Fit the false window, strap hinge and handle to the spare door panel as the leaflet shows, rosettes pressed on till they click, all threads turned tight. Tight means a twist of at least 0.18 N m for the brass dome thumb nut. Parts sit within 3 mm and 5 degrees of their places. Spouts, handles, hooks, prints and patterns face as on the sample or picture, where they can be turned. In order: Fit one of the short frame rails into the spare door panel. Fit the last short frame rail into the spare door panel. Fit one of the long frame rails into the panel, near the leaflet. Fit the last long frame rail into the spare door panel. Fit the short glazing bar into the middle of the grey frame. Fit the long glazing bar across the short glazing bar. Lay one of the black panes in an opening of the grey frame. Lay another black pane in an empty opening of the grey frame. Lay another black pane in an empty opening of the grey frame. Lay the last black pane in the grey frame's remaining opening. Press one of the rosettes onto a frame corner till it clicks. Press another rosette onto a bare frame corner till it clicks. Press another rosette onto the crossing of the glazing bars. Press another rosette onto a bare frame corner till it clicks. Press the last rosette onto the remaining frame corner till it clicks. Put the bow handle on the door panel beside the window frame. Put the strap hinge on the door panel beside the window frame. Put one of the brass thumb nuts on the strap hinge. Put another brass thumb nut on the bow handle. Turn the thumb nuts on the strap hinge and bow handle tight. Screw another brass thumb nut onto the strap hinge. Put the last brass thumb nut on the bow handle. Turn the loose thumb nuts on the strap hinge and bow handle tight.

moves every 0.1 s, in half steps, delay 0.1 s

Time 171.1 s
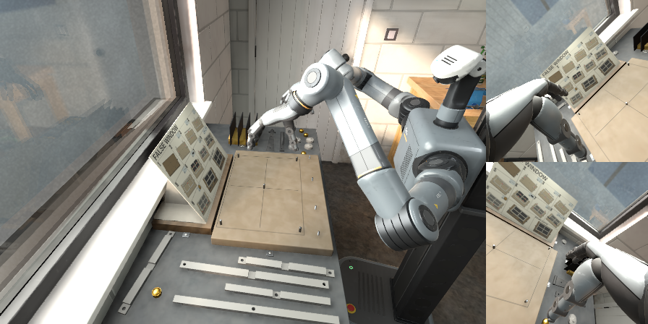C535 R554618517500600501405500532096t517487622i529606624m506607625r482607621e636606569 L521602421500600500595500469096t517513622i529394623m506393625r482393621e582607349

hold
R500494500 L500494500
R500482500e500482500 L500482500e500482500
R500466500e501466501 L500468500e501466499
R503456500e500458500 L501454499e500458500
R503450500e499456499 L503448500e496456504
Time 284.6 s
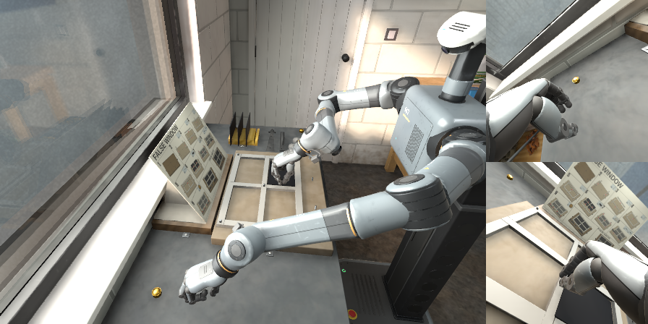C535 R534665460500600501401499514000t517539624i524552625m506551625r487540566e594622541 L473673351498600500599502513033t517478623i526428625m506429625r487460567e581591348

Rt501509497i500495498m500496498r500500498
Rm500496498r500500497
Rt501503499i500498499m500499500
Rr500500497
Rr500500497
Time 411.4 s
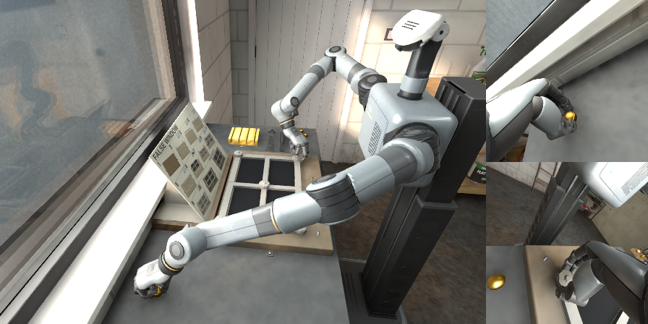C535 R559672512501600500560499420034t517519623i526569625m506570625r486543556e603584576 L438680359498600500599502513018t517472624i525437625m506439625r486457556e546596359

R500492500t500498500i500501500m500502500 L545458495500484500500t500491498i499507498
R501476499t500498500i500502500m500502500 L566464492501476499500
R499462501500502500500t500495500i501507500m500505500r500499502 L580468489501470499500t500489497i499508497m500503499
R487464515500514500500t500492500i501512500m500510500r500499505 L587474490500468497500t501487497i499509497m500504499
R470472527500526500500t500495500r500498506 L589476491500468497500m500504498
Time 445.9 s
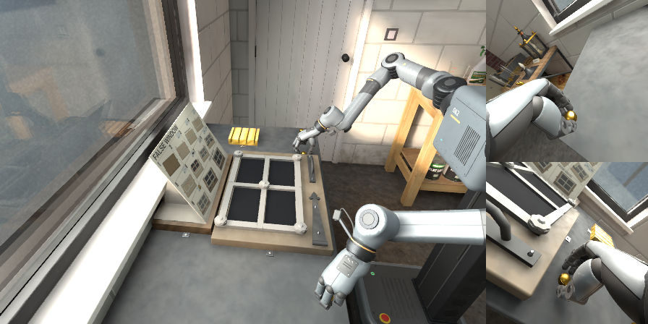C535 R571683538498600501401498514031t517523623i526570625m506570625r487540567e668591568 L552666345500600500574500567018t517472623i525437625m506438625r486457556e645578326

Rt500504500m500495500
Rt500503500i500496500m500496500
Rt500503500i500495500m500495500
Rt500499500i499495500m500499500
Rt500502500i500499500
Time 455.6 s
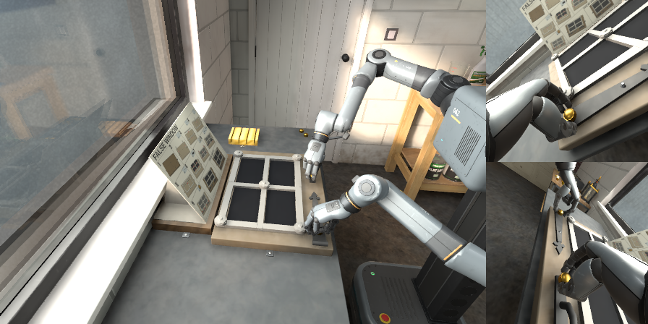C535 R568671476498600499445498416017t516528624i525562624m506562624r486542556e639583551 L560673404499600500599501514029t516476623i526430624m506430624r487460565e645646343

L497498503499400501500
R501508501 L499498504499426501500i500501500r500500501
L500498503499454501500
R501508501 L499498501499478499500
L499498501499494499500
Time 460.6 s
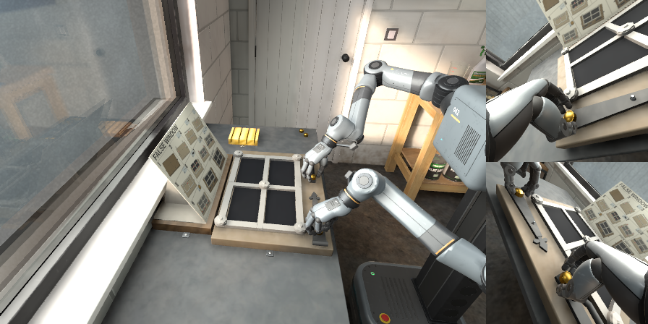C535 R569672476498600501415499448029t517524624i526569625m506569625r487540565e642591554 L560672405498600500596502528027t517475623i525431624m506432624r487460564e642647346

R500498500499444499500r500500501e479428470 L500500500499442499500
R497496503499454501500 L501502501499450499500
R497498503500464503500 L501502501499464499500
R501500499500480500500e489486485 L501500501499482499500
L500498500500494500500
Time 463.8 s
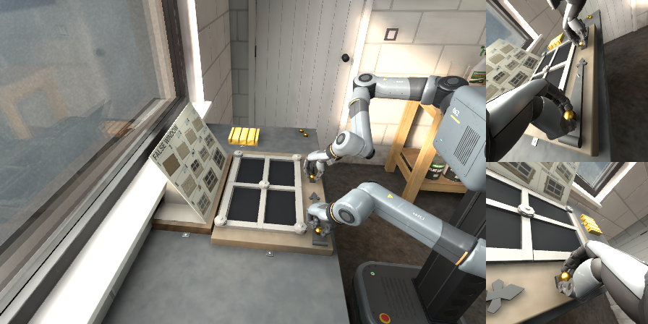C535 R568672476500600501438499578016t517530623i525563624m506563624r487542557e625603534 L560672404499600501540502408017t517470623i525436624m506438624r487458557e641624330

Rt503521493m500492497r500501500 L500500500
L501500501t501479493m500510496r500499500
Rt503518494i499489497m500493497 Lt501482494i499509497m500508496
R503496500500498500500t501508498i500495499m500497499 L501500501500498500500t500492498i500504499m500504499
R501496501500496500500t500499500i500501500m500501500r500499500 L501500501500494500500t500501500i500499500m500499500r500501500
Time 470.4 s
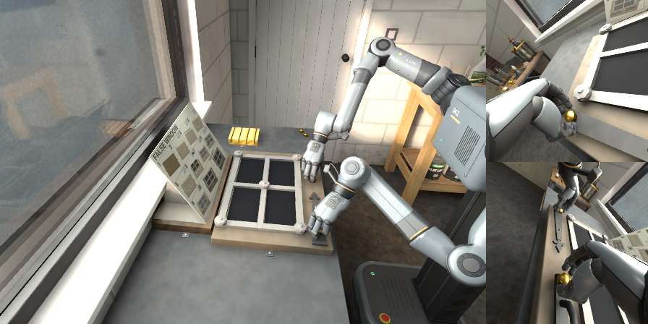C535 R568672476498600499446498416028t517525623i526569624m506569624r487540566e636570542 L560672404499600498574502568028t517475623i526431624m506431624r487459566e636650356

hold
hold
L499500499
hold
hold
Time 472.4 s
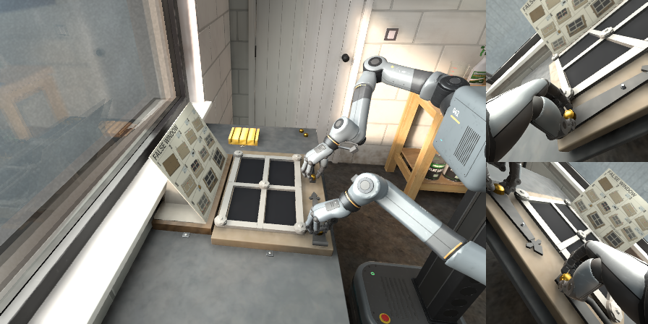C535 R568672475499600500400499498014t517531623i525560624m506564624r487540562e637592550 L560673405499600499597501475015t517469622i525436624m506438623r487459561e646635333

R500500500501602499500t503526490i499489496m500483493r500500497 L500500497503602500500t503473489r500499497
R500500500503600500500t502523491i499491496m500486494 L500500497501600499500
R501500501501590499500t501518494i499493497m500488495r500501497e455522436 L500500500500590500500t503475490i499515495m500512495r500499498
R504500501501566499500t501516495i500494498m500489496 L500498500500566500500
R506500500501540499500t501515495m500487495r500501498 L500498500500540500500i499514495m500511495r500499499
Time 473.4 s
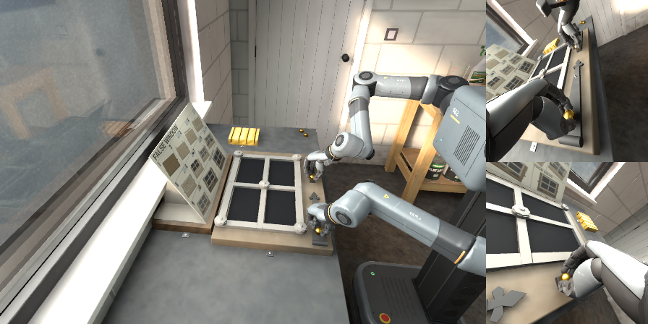C535 R568672475499600502439498579015t518531623i525561624m506564625r486543556e624599532 L560673404499600501538502408016t517469623i525436624m506438623r486457557e641622330

Rt500517494i499492497m500486494 Lt501479492i499512496m500509496
Rt500508498i500496499m500494498 Lt501490497i500505498m500504498
R506500500500496497500t500499500i500501500m500501500 L501498501500496500500t501500500i500499500m500499500
R506500503500484497500 L501498501500484500500t500501500
R506500503499468499500t500498500i500502500m500502500 L501500501500470500500t500501500i500498500m500498500
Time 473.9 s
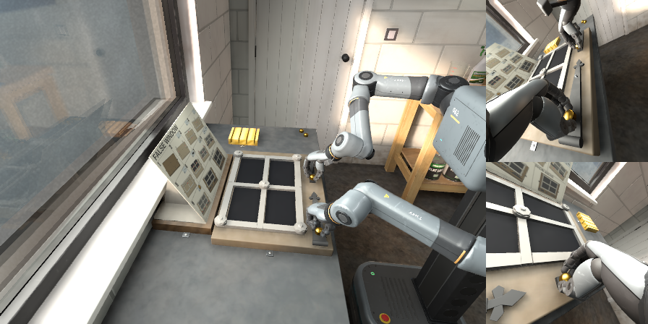C535 R568671476499600502435498576018t518530623i525563624m506566625r486543556e625599534 L560673404499600501543502410019t517472623i525435624m506437624r486457557e641622329

R504502504500442500500t500498500i500502500m500502500e525478541 L501500501500444500500t500501500i500498500m500498500e531532495
R503502503500416500500t500497500i500503500m500503500 L503500500500416500500t500502500i500497500m500497500e537554504
R503500503500400497500 L501500501500402500500t500502500
R503500503499394499500i500501500 L500500503499396501500i500499500
R503502503499392499500t499499500i500501500r500499504e552472552 L500500503499394501500m500499500
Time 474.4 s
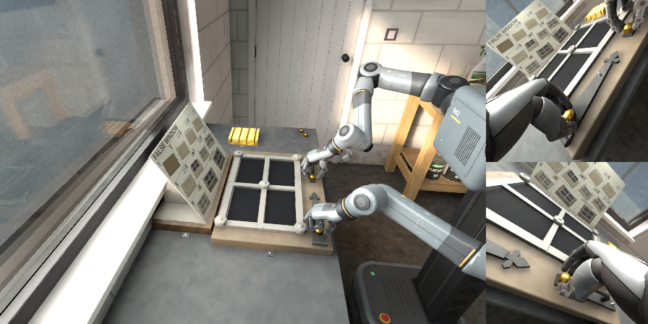C535 R568671476499600501400499510025t518527623i525567624m506569625r486543556e635593548 L560673404499600500594501465025t517474623i525432624m506434624r486457557e647634332

R503502503499394499500t499499500i500502500r500499505 L499500501500394500500t500501500m500498500r500501505
R501500501497408500500t499498500r500499505e524458516 L497500500500408500500
R500500500499426501500r500499505 L500500500499428501500m500498501r500501505e465528552
R500498500499440501500r500499505 L500500500497440500500t500501501i500499500r500501505
R501498499499444499500r500499504 L500500500499446499500r500501505
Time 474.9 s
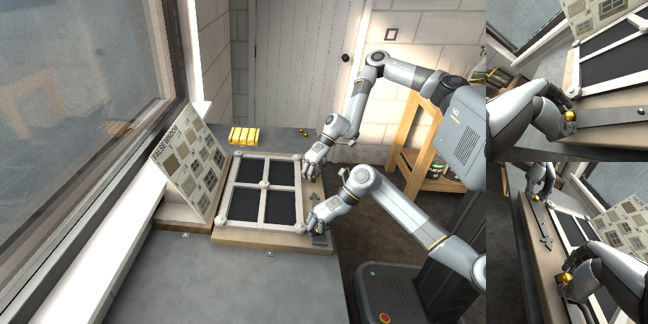C535 R569672476499600500424499435028t517525623i525568624m506569625r487541564e640581551 L560672405498600499590502543027t517475623i525432624m506431624r487459563e639646347

R499498501499454499500m500500499e473422446 L501502501499456499500
R493496505500468503500r500500501 L501502499499466499500
R499498501501476501500r500500501e489482479 L500500500499474499500
R504500498500486500500 L501500501
L501500501500498500500
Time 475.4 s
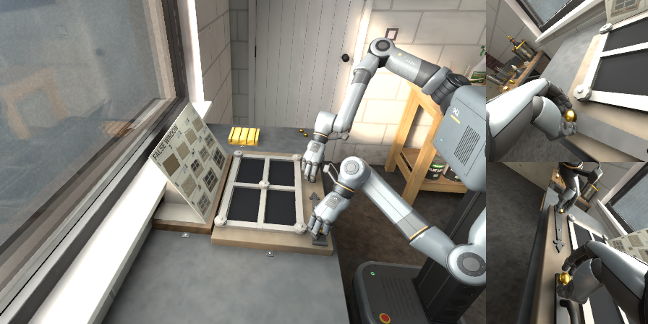C535 R568672476498600499446498416028t517525623i525568624m506569624r487540567e636571543 L560672404499600498574502567028t517476624i526431624m506431625r487459566e636649355

hold
hold
hold
R500500500500502500500 Lt500498500m500501500
R500500500500504500500t500504500i500497500m500496500 L499500501500504500500t500494500i500504500m500505500
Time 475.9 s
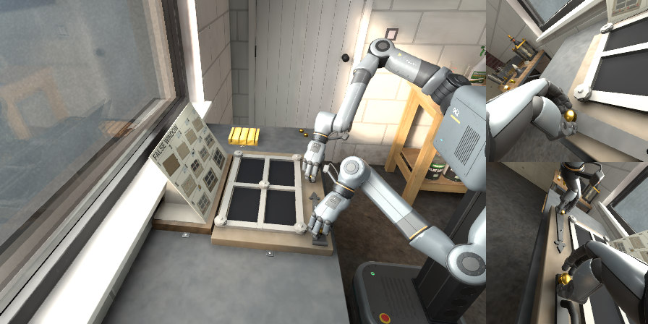C535 R568672476498600499446498416028t517525623i525568624m506569624r487540567e636571543 L560673404499600499574502567028t517475624i526431624m506431625r487459566e636649355

R500498500500506500500 L500498500500506500500m500505500
R501500499501508499500i500497500m500496500e496484486 L501500499500510500500t500494500i500504500m500505500
R503502494500514497500t500498500i500497500m500496500e510528525 L500500497500516500500t500500499i500504500m500504500
R500500497499520499500i500497500m500496500e521558551 L499500499500520500500t501493498i500502500m500502499
R499500504500528500500i500497500m500500501 L500500500500528500500t501481494i500506498m500507497r500500498
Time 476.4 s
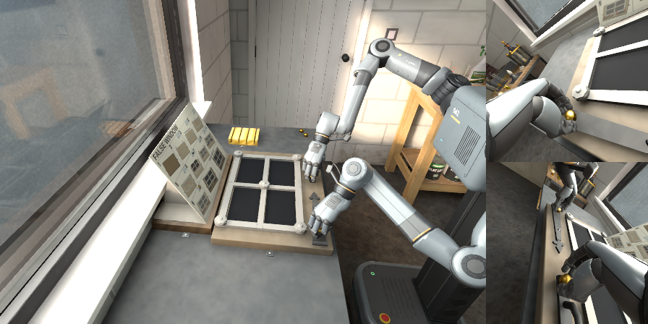C535 R569672475499600499437499423022t517525623i525564624m506564625r487540567e637574546 L560672405499600499582502558020t517473624i525436625m506437625r487459566e637648352

R500500503500546500500t500508499m500498499r500500499 L500500500500546500500t503471490i499510496m500510495r500500497e520476454
R500500500500564500500t501518496i500495498m500493497r500500497 L501498499500562500500t503471489i499512496m500511495
R499500501501576501500t502526491i499490496m500488494 L500498497500574500500i499513496m500512495r500500497
R499500501501588501500t504529488i499487495m500484492r500500497 L499500499501588501500r500500497
R497500500500600500500t503527489r500500497 L499500499501600501500t503475490i499513496m500511495
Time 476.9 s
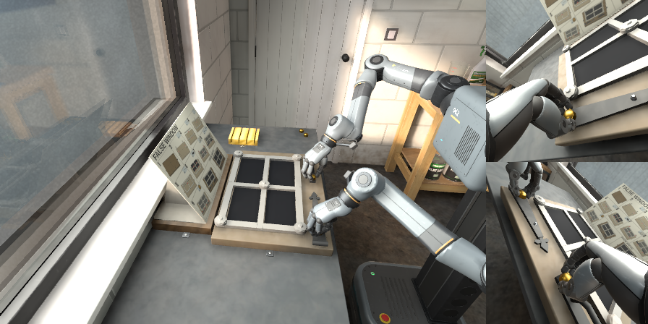C535 R569672476499600501403499474015t517532622i525562624m506564624r487540564e640591552 L560673404499600499600501499016t517469623i525435624m506438624r487459562e645639337

R496500502500606500500t503528489i499486495m500482492r500500497e455530457 L499500499500604500500t503476491i499512496m500510495r500500497e517426442
R497500503501604501500r500500497 L499500501500604500500t502478492i499511496m500509496
R499500504503600500500t503527489i499487496m500484493r500500497e448526438 L499500501500602500500t502479493i499511497r500499497
R500500506501592499500t502525490i499489496e451514432 L500500500503592500500t502479493
R502500504503572500500t502523492m500486494r500501497 L499498501503572500500r500499498e474478509
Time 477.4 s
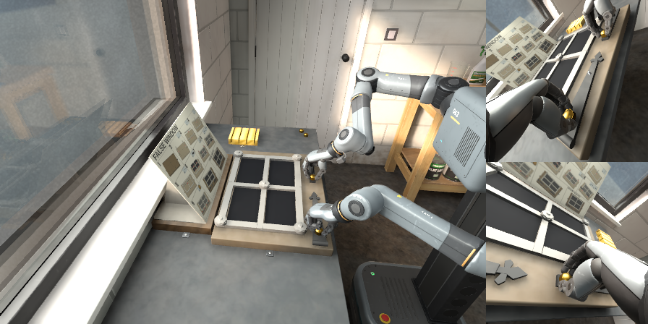C535 R568672476499600501423499564015t517531623i525562624m506564624r487540559e627599538 L560673404499600501557501418016t517469623i525435624m506438624r487459558e643622328

R504500504503546500500t501521492i499490496e480504466 L500498503501546499500t502480493r500499499
R504498504501522499500t501517494i499493497m500488495 L501498501500522500500i499510497m500508497r500499499
Rt501518494i499492497r500501499 L500498503t501481494m500508497
Rt501519493i499491497 Lm500507497
Rt501521492i499489497m500486494r500501499 L502498504500500500500
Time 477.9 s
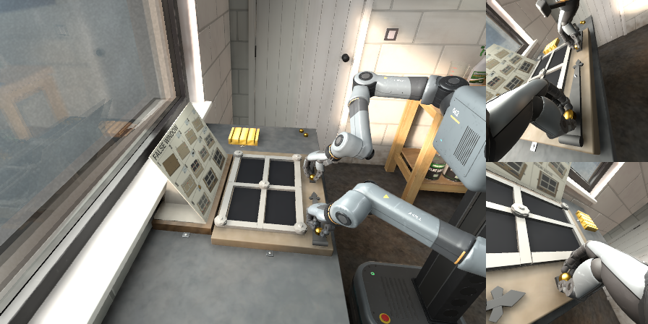C535 R568672476500600502439498580015t518531623i525562624m506564625r487542557e624600533 L560673404499600501538502408016t517470623i525435624m506438624r486457557e640622330

Rt501517495i499492498m500489496r500501500 L501498501t501485496i499507498m500506498
R503500503500496500500t500506499i500497499m500496499r500500501 L501498501500498500500t501495499i500502500m500502500
R503500503500492500500t500499500i500501500m500501500r500499500 L501498501500494500500t500501500i500499500m500499500
R504500504500480500500t500499500i500502500m500501500r500499500 L501498501500480500500t500501500i500499500m500499500
R503500503500462500500t500498500i500502500m500502500 L501500501500462500500t500501500i500498500m500498500
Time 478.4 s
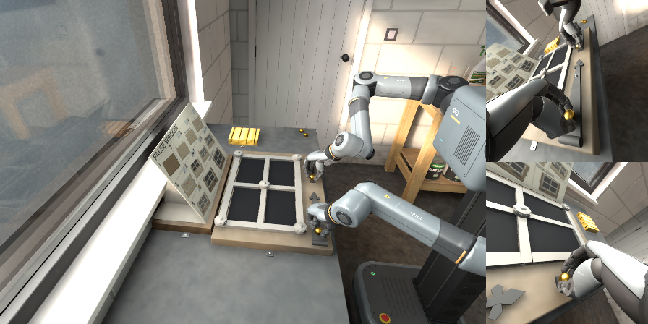C535 R568672476499600502434498575019t519529623i525564624m506565625r487542557e625599534 L560673404499600502545502411020t517472624i525434625m506437624r486457557e641622329

R503500503499436499500t499498500i500502500m500502500 L503500503500436500500t500501500i500497500m500498500e531532495
R503500503499412499500t499498500i500502500m500503500e542470561 L503500503500416500500t501503500i500496500m500496500e534556507
R503498503499400501500t499498499 L500500503500404500500t501503499i500498500
R501498501499394501500 L499500501500396500500m500498499
R503502500497392500500t499499500r500499504e552468552 L499500501499394501500i500501500r500500501
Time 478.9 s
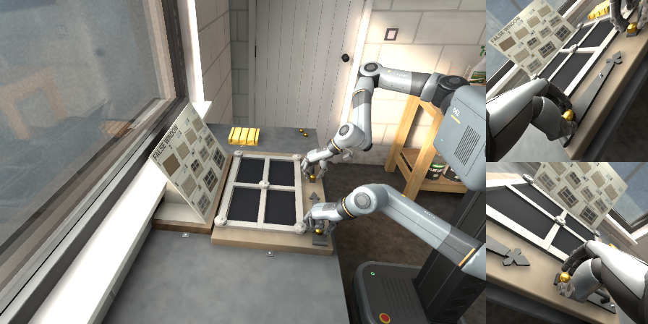C535 R568672476499600501400499506025t518526622i525567624m506569625r487542557e636593549 L560673405499600501595501469027t517475623i526431625m506433624r486457557e647634332

R503502500497394500500t499499501i500501500r500499505 L499500501499396501500m500499500r500501503
R501498501499408501500t499499501i500502500r500499505 L500500500499410501500r500501505
R500496500499428501500r500500506 L500500500499430499500t500500501m500499501r500501505e463526550
R501496499499440501500t500499500r500500505 L500500500499442499500i500499500r500501505
R501498499497446500500 L499500499499446499500r500501505
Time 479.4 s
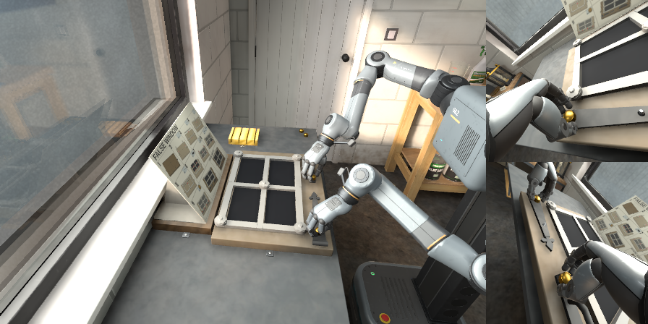C535 R569672476499600500425499434027t517525623i525568624m506569625r487540565e640582551 L560672405498600500590502544028t517476624i525431625m506431625r487459563e639646347

R499498501500456500500 L500502500499456499500
R496496504501466501500e481452461 L500502500497466500500
R500498500500478500500r500500501e492488485 L501500499500476500500r500500501
R504500498499490499500
R503500500
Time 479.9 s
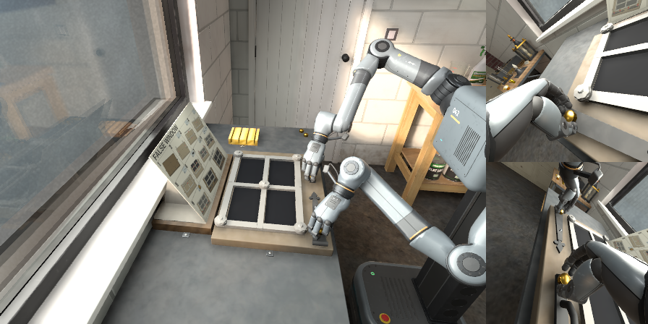C535 R568672476499600499447498416028t517524623i525569624m506569625r487541567e636572543 L560673404499600499573501568028t517476624i526431625m506431625r487460566e636649355

hold
L500500500
hold
Rt500503500i500498500m500496499 Lt500496500i500503500m500504500
R501500501500502500500t500504500i500497500m500494499 L501500501500502500500t500494500i500505500m500505500
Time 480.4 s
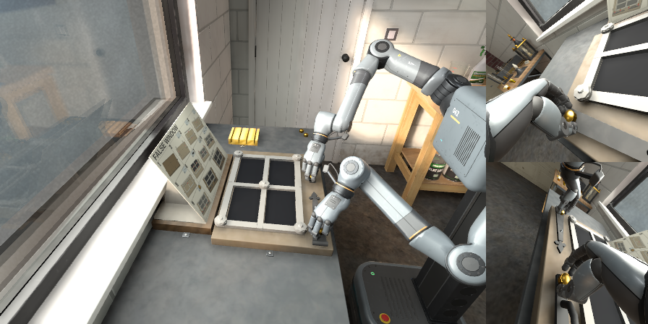C535 R568672476499600499447498416027t517525623i525568624m506568625r487541567e636572544 L560673404499600499574501568027t517475624i526431625m506432625r487460566e635649355

R500500500500504500500 L500500500500504500500m500505500
R500500500500508500500t500499500i500497500m500496500 L500500500500508500500t500498500i500505500m500504500
R500500500500510500500i500497500m500501500e498484490 L499500499500510500500t500492498i500503499m500503499e502490486
R500500500501516499500i500497500e505506510 L501500499500516500500t502480493i499508497m500508496r500500497
R503502500501520499500t500506499i500499500m500497499 L500500500499520501500t503471489i499511496m500512494
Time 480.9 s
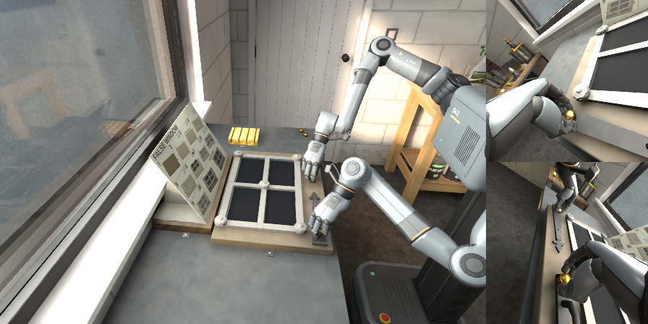C535 R568672476499600500439499421022t517525623i525564624m506564624r487541567e636570542 L560673405499600499580501561018t518471624i525436624m506437624r487460566e636647352

R503502500500532500500t501514497i500497499m500493498r500500497 L500498500499532501500t502475490m500510495r500500497
R501500499500550500500t502517496i500494498m500491497 L500498497500552500500t502474490i499512496m500512495r500500497
R499500501499564501500t502518495i499493498m500490496r500500497 L500498497500564500500r500500497
R497500500499578501500t503520493i499492497m500487495r500500497e508560521 L500498497500576500500r500500497
R497498500500594500500t503522492i499490497m500486494r500500497 L500498497500592500500e535444432
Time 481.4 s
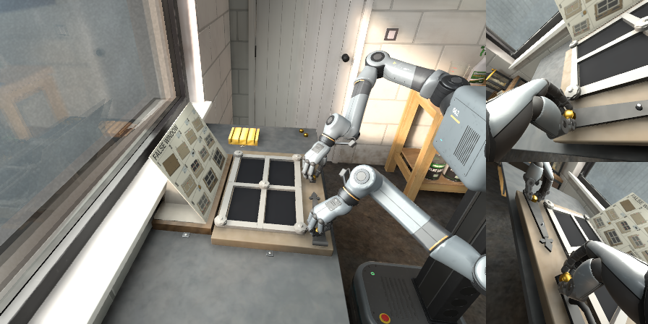C535 R569672476499600500408499460016t517530623i525563624m506564624r487541563e640588552 L560673405499600499599501514016t517469623i525437624m506437624r487459561e643641340

R497500500501602501500t503525490i499488496m500484493r500500497 L500500497500602500500t502476491i499511496r500499497
R499500501501604501500t503528489i499487495m500483492r500500497e454528456 L499500499501606501500t502477492i499511497m500511496
R497498503500602500500t503527489 L499498499503604500500r500499498
R499498504501598499500t502526490i499488496r500501497 L500498497501596499500i499510497r500499498
R502498504501590499500t502525490i499489496m500484493e454520437 L499500499500588500500t501478493
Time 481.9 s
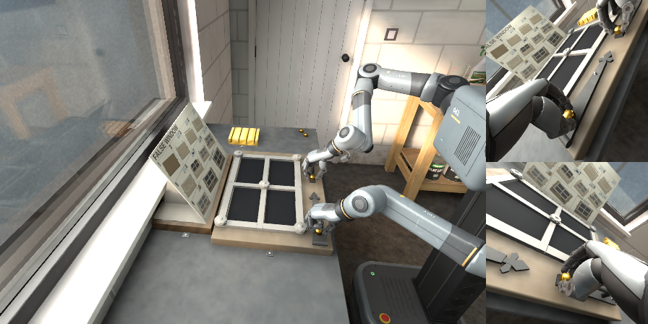C535 R568672476499600500415499553015t517531623i525562624m506563624r487541559e629597540 L560673404499600500569501427016t517469623i525436624m506436624r487458557e645623328

R502498504503566500500t502523491i499490497m500485494r500501498 L499498501501568501500t501480493m500511496r500499499
R503498503503542500500t502522492i499491497m500486494r500501499 L500498500501544501500i499509497m500510496
R504498504501520499500t502521492r500501499 L500498503500520500500t501480493m500509496
Rt501520493m500486494 L500498503500506500500t501481494
R504498501t501519493i499491497m500487494 L500498500i499508498
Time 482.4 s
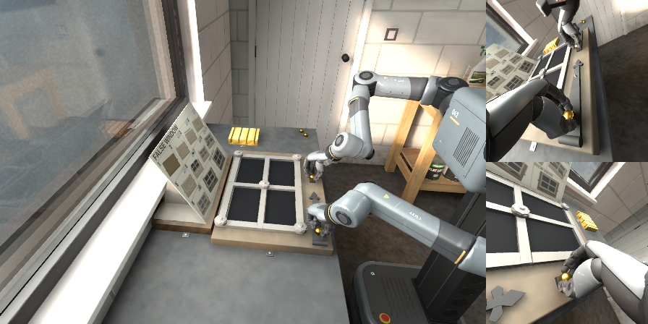C535 R568672476499600502439498579016t518531623i525562624m506564625r486543557e624599533 L560673404499600501538502408016t517470623i525437624m506437624r486457556e640621329

Ri499492497 Lt501480493
Rt500513496i500494498m500491496 Lt501485496i500506499m500507498
R503498503500496500500t500504499i500498499m500497499 L501498501500498500500t500496499i500502499m500502499
R503498503500492500500t500499500i500501500m500501500 L501498501500492500500t500501500i500500499m500499500
R503498503499478499500t500499500i500501500m500501500 L501498501500478500500t500501500i500499500m500499500
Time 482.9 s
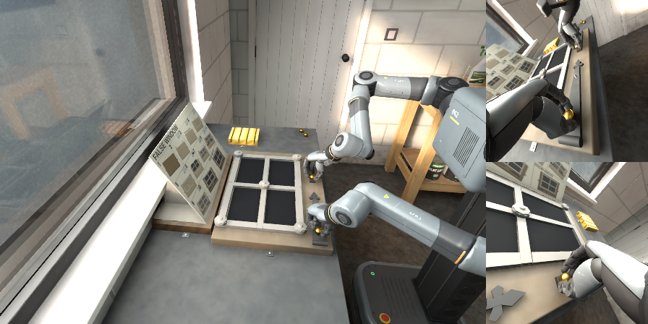C535 R568672476499600502437498578019t518529623i525564624m506565625r486543557e624599533 L560673404499600502541502409019t517472624i525436624m506436625r486457556e641621329

R503500503499458499500t500499500i500502500m500502500 L501500501500460500500t500501500i500498500m500498500e518506492
R503500503500432500500t499498500i500502500m500502500 L501500501500434500500t500502500i500497500m500498500e530534497
R503500503500412500500t499497500i500503500m500503500 L501500501500414500500t500503500i500496500m500497500
R503500503500400500500i500502500e552472565 L501500501500402500500e519560517
R501500501499394501500m500502500r500499503 L500500503500398500500i500499500
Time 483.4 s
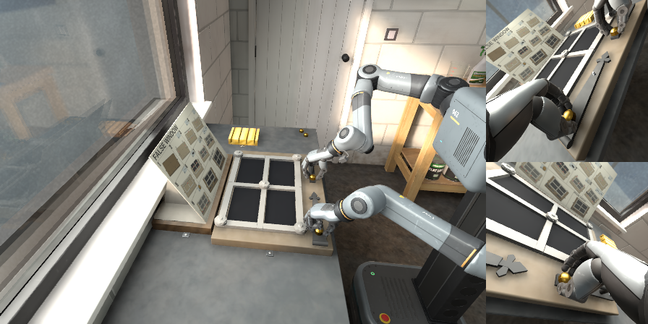C535 R568672476499600502403499523025t517526623i525567624m506568625r486543557e633594546 L560673404499600501588501453026t517475624i525432624m506433625r486457556e647630330

R501498501497394500500r500498506e551468548 L499500501499396501500i500501500m500498500
R501500501497394500500i500501501r500498507 L497500500499396501500i500501500r500501504
R501498501499410501500r500499506 L499500501499412501500r500501505e462544560
R503498500499432501500i500501500r500500504 L500500500499434499500i500499500r500501505e463522547
R501498499497442500500r500500503 L500500500499444499500r500501505
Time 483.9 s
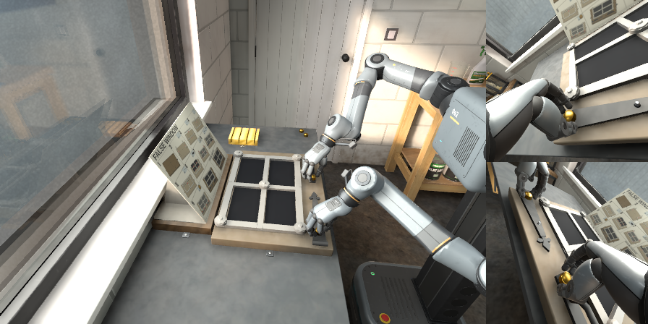C535 R569672476499600500419499442027t517525623i525569625m506569625r487540565e641584552 L560673405498600500594502535027t517475624i525432624m506431625r487458561e640644343

R501498499499446499500 L500500500499448499500r500501505
R497496503500456500500e476428449 L500502500499456499500r500501504
R495496503500468503500 L500500500499466499500
R501500499499480501500e494498492 L501500501500478500500
R503500500500490500500
